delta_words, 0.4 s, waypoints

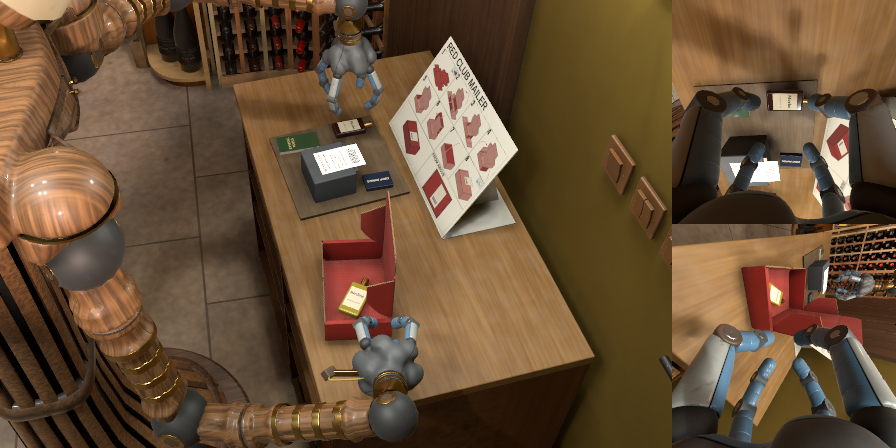R 90 1370 857, 0 50 87, 71 -61 35, 45, tips 0 -33 179, 33 0 178, 0 32 179, -33 0 179. L 27 1393 1596, 0 100 0, 50 0 87, 96, tips 0 58 179, 57 0 178, 0 -58 178, -58 0 179. Base. Camera 2329, 0 77 64, 100 0 0

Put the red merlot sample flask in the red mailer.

R right 0 tipaway 0 open 1t500500500i500500500m500500500r500500500 L down 105 away 1 cw 1 open 1t500500500i500500500m500500500r500500500 B500500500
